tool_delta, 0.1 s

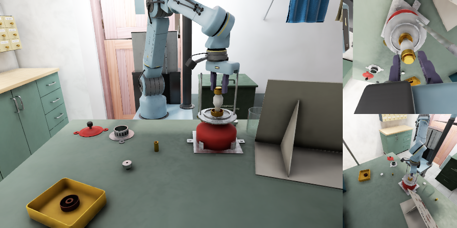R 139 203 711, 0 100 -1, 61 -1 -79, 35. Base. Camera 405, -1 39 92, 100 3 0

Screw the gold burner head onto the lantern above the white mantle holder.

R494503499500500452500 B500500500
